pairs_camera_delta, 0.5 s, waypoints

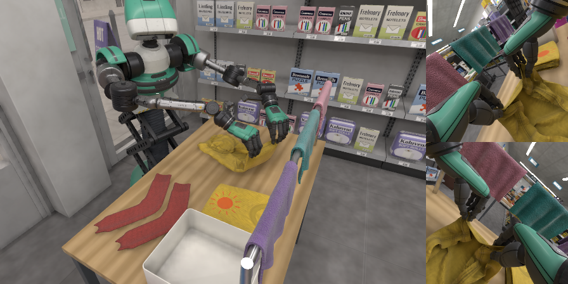R 153 36 949, 30 86 40, 85 -6 -52, 0, tips 15 39 126, 21 55 126, 3 53 126, -13 47 122, -27 49 109. L 243 -7 1012, 8 96 27, -20 -25 95, 0, tips 13 -41 125, 21 -52 126, 4 -53 125, -12 -47 122, -28 -49 109. Base. Camera 666, -2 -84 -55

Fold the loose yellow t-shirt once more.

R: position x=+0 y=+0 z=+0 rotation rx=-0.1 ry=+0.1 rz=+0.0 grip=-1 thumb thumb_x=+2 thumb_y=+19 thumb_z=-7 index index_x=-1 index_y=-12 index_z=-4 middle middle_x=+1 middle_y=-4 middle_z=-2 ring ring_x=+0 ring_y=+1 ring_z=-1 little little_x=+0 little_y=+0 little_z=+0 | L: position x=+0 y=+2 z=+2 rotation rx=+0.0 ry=+0.0 rz=-0.1 thumb thumb_x=+3 thumb_y=-17 thumb_z=-6 index index_x=-1 index_y=+10 index_z=-4 middle middle_x=+1 middle_y=+5 middle_z=-2 ring ring_x=+0 ring_y=+0 ring_z=+0 little little_x=+0 little_y=+0 little_z=+0 | base forward=+0 left=-1 turn_left=+0.0
